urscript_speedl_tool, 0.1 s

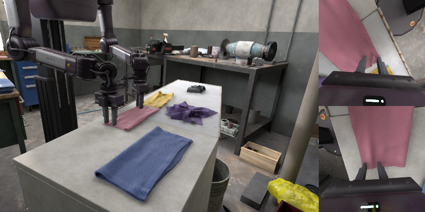R -187 344 742, 0 100 0, 89 0 -46, 31. L -87 344 952, 0 100 0, -45 0 90, 30. Base. Camera 1160, 1 34 94, 100 -4 0

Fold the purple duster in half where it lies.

speedl(in_tool([0.000, -0.016, -0.002, 0.00, 0.00, 0.00]), a=5) # right
rq_move(184) # right
speedl(in_tool([0.001, 0.018, -0.002, 0.00, 0.00, 0.00]), a=5) # left
rq_move(185) # left
set_base([0.000, 0.000, 0.00])
